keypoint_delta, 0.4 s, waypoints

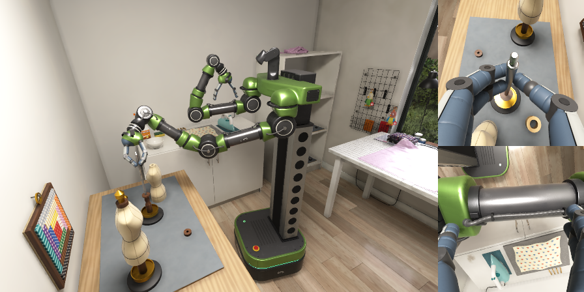R 28 316 1404, 0 100 0, -98 0 -21, 126, tips 0 -75 146, 12 74 147, -12 74 147. L -371 446 799, 28 70 -65, -92 0 -39, 4, tips 0 11 146, 12 -9 147, -12 -11 147. Base. Camera 1599, -2 43 90, 100 5 0

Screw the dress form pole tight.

R500500500500500500500500500 L521501506463499494457499481t500470479i500525485m500525486 B500499500
